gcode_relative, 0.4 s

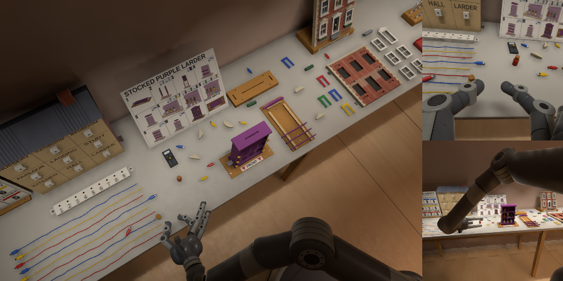R 756 328 101, 84 -25 -48, -25 -97 5, 28, tips 0 -27 176, 30 124 157, 0 25 178, -30 125 157. Base. Camera 545 342 1300, 28 -26 -92, -68 -74 0

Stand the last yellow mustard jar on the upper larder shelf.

G91 G1 X7.9 Y46.2 Z-13.1 A0.0 B0.0 C0.0 S28.0
